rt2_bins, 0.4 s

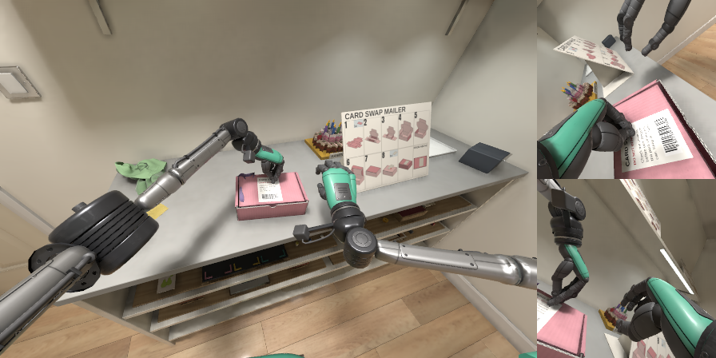R 514 -199 161, 82 -8 -57, 56 -5 82, 23, tips 15 28 125, 22 65 125, 4 65 126, -13 66 121, -27 68 109. L 611 -75 84, 1 -4 -100, -20 98 -4, 0, tips 14 -55 119, 22 -47 124, 4 -48 124, -13 -51 121, -28 -53 109. Base. Head -6 33. Camera 146 -8 493, 75 -9 -65, -10 -99 1

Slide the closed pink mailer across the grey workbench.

0 128 128 128 128 128 128 194 128 128 128 128 128 128 128 128 128 128 128 128 128 128 128 128 133 136 129 128 128 255 128 128 128 128 128 128 128 128 128 128 128 128 128 128 128 128 128 128 128 128
